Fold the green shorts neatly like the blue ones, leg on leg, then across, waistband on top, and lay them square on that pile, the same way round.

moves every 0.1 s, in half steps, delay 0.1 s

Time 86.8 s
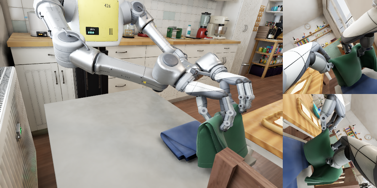C524 R561567354525583449593465489003t517542634i528560636m507562637r489554632e439525399 L583561371511580440465559573000t518453632i518437636m506443634r489447632e557553505

R492496502499494509500t503530486 L495494504t503474487e510490499
Rt503530486 Lt503474487e503494495
Rt503530486 Lt503474487
Rt503530486 Lt503474487
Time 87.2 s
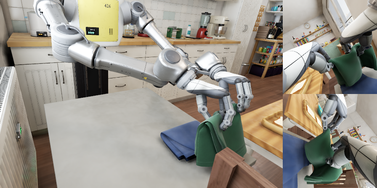C524 R561566354523584450595470492003t517542634i528560636m507562637r489554632e439522398 L582561372511580441465559573000t518453632i518437636m506443634r489447632e558552506

Rt503530486 Lt503474487
Rt503530486 Lt503474487
Rt503530486 Lt503474487
Rt503530486 Lt503474487
Rt503530486 Lt503474487
Rt503530486 Lt503474487
R494500499t503530486 L496498500t503474487
R490502497499500497500t503530486 L492500498t503474487
R486504496500502496500t503530486 L490502497t503474487
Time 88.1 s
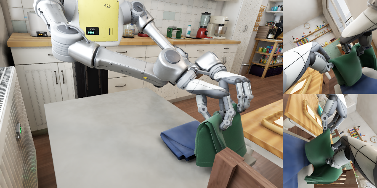C524 R561567354523584450595470492003t517542634i528560636m507562637r489554632e439523398 L582561371510580441465559573000t518453632i518437636m506443634r489447632e558552506

R486506496500502496500t503530486 L490504497498500499500t503474487
R489508496498502496500t503530486 L492506498t503474487
R488512497499504495500t503530486 L492508498497500498500t503474487
R489512498500504493500t503530486 L494510499t503474487
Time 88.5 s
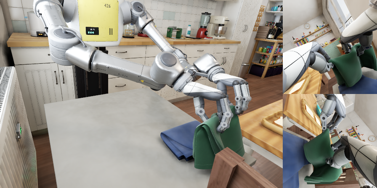C524 R559568353525583449594466491003t517542634i528560636m507562637r489554632e436527398 L580563370511579440466560573000t518453632i518437636m506443634r489447632e555554505

R491514499498504492500t503530486 L495512501497500498500t503474487
R494516503498504492500t503530486 L496514507497500498500t503474487
R494518510496506491500t503530486 L497516512497500498500t503474487
R494516518496508491500t503530486 L499518518494500499500t503474487
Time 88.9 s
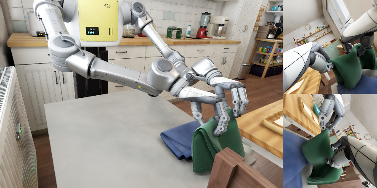C524 R558572353528581448591461487003t517542634i528560636m507562637r489554632e435535402 L579566371512578438466562571000t518453632i518437636m506443634r489447632e553558506

R493518524496508491500t503530486 L498522527493500500500t503474487
R494518526493506492500t503530486 L497520529493500500500t503474487
R494518526493506492500t503530486 L496520530495500501500t503474487
R493516524496506491500t503530486e499534525 L496520527495500501500t503474487
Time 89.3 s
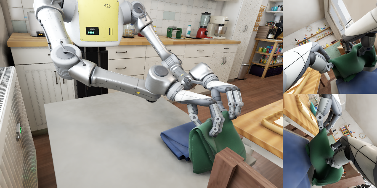C524 R558576358530577444588454484003t517542633i529560636m507563637r489554632e434544408 L579571376511575435466565568000t518453632i518437636m506443634r489447632e549564512

R493514524498506492500t503530486e499528522 L495518525494500499500t503474487
R493512524498504492500t503530486e499528522 L495516525494500499500t503474487
R492510521498504492500t503530486e499526522 L495514525496500500500t503474487
R492508518498504492500t503530486r500498500 L494514522496500500500t503474487
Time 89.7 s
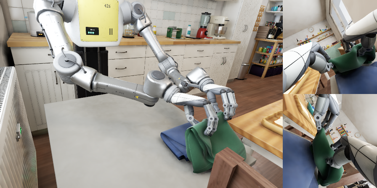C524 R557579363532574441584449481003t517542633i529560636m507563637r489554632e433550412 L579575381511572432466567566000t518453632i518437636m506443634r489447632e545568517

R492508518500502493500t503530486 L493512519496500500500t503474487
R494506518499502495500t503530486 L494510518497500501500t503474487
R495504513499502495500t503530486 L495508516497500501500t503474487
R496500507t503530486 Lt503474487
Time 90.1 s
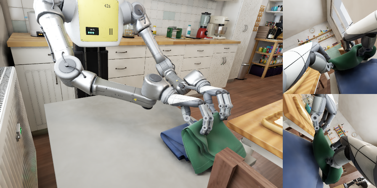C524 R556581366534572440581445480003t517542633i529560636m507563637r489554632e432554415 L578578385511571430466569564000t518453632i518437636m506443634r489447632e542571520

R496500502t503530486 Lt503474487
Rt503530486 Lt503474487
Rt503530486 Lt503474487
Rt503530486 Lt503474487
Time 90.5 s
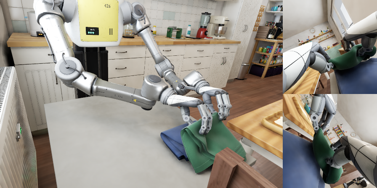C524 R556581367535572440580444480003t517542633i529560636m507563637r489554632e432555416 L578578386511570429466569564000t518453632i518437636m506443634r489447632e541572521

Rt503530486 Lt503474487
Rt503530486 L496498502t503474487
R494498506501500498500t503530486 L496500507t503474487
R491502511502502497500t503530486 L494504510498500499500t503474487
R490504513501504494500t503530486 L492506514t503474487
R491504516500502493500t503530486 L490508517t503474487
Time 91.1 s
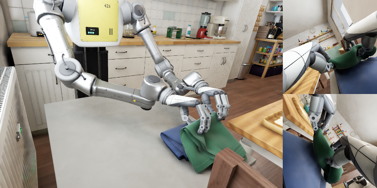C524 R555582368535572440579443478003t517542633i529560636m507563637r489554632e431556416 L577579387511570429466570563000t518453632i518437636m506443634r489447632e540573522

R489506519501502491500t503530486 L490510522498500499500t503474487
R487508522502504492500t503530486 L489510523t503474487
R487508522502504492500t503530486 L487510522t503474487
R487508522502504492500t503530486 L487512522t503474487
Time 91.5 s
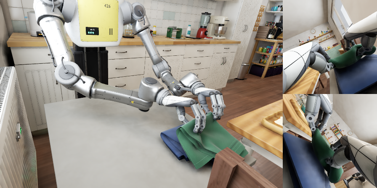C524 R553584373538570440575438475003t517542633i529560636m507563637r489554632e428561421 L575582392511569428466570563000t518453632i518437636m506443634r489447632e537576527

R485508521504504493500t503530486 L485510521t503474487
R484506519504504493500t503530486 L485510521t503474487
R484506519504502493500t503530486 L486508520t503474487
R485504517504502493500t503530486e490508506 L487508518t503474487
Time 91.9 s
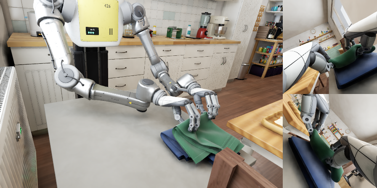C524 R551586377540570441571435471003t517542633i529560636m507563637r489554632e426565425 L572585397511569428466570563000t518453632i518437636m506443634r489447632e534578531

R486504515505502496500t503530486 L488506516t503474487
R490504513505502496500t503530486 L489506515t503474487
R491502511t503530486 L491504511t503474487
R492500509502502497500t503530486 L493502508t503474487
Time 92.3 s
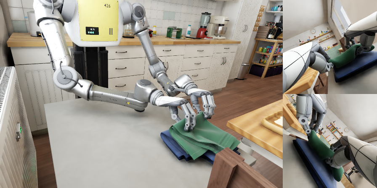C524 R549587380541570442568434468003t517542634i529560636m507563637r489553632e424567426 L570586400511569428466570563000t518453632i518437636m506443634r489447632e532579534

R494500506t503530486 L494500506t503474487
Rt503530486 Lt503474487
Rt503530486 Lt503474487
Rt503530486 Lt503474487
Rt503530486 Lt503474487
Rt503530486 Lt503474487
Rt503530486 Lt503474487
R495496501t503530486 L497496501t503474487
Rt503530486 Lt503474487
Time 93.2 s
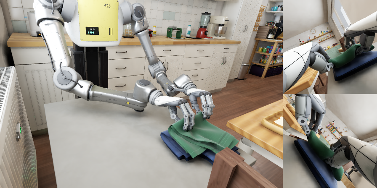C524 R549588381541570442567434467003t517542634i529560636m507563637r489553632e423568427 L570587400511569428466570563000t518453632i518437636m506443634r489447632e531579535

R496498500t503530486 Lt503474487
Rt503530486 Lt503474487
Rt503530486 Lt503474487
Rt503530486 Lt503474487
Rt503530486 L497498501t503474487
R495498501t503530486 L496500500498500499500t503474487
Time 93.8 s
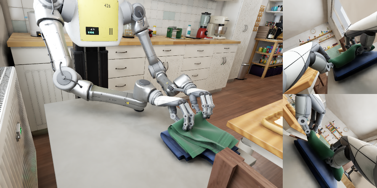C524 R548588381541570442567434467003t517542633i529560636m507563637r489553632e423568427 L570587400511569428466570563000t518453632i518437636m506443634r489447632e531579535

R493500500501500498500t503530486 L493502500t503474487
R491500499502502497500t503530486 L490504501497500501500t503474487
R489500498503502495500t503530486 L490504501t503474487
R488502500t503530486 L491506499497500501500t503474487
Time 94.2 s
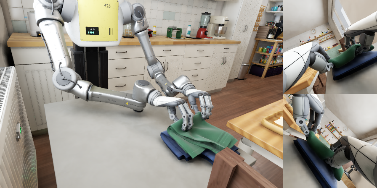C524 R547588381542570443566433466003t517542634i529560636m507563637r489553632e422568427 L568588400510568427466571561000t518453632i518437636m506443634r489447632e529580535

R490502501500502496500t503530486 L491506499t503474487
R492502502t503530486 L493504500t503474487
R493500500501500498500t503530486 Lt503474487
Rt504530486 L497500501t503474487
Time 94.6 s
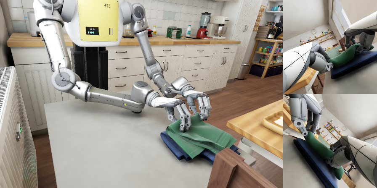C524 R546589381543569443564431465003t517542634i529560636m507562637r489553632e421569428 L567589400510567427466572561000t518453632i518437636m506443634r489447632e526581534

Rt504530486 Lt503474487
R497498501t504530486 L497498501t503474487
Rt504530486 Lt503474487
Rt503527488i493483493m499488494r500501500 Lt502478489i504521491m500505497r500497500
R497496501t500507497i496498498m500502498r500508500 Lt499498498i505507497m501492501r500488501
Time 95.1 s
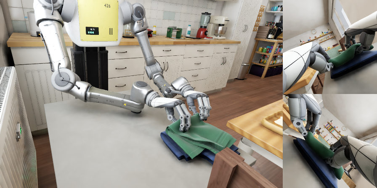C524 R546589381543570443564431465003t517542634i528561636m507562637r489554632e421569428 L567589400510567427466572561000t518453632i521438636m506443634r489447631e526581534

Rt496481501i499518500m500519499r500528501 L497496501t495524502i504482500m501475502r500470501
R497494501t495470501i499523500m500525499r500531501 L497494501t494534502i500474500m500471501r500468500
R497492501t495469500i498522499m500520499r500520499 L497492501t495532501i500475500m500478500
R497494501i498514499m500510499r500509498 L499494502t496522500i500487499
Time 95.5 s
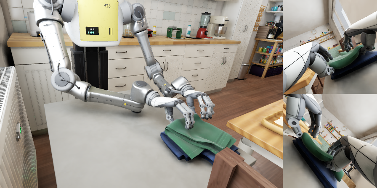C524 R546588381544569443564431465039t515526634i526580636m507583636r489582633e421569428 L567588400510567426466572560038t515472634i525418636m507417636r489416632e526581534

R497498501t497483499r500505498 L499500502500500500500t497519500r500497499
R496498502t498484499i501502500 L499500502t497518500i500499500
R494496503t498485500r500503500 L499500506t497518500
R492496507t498486500 L499500509t497518500
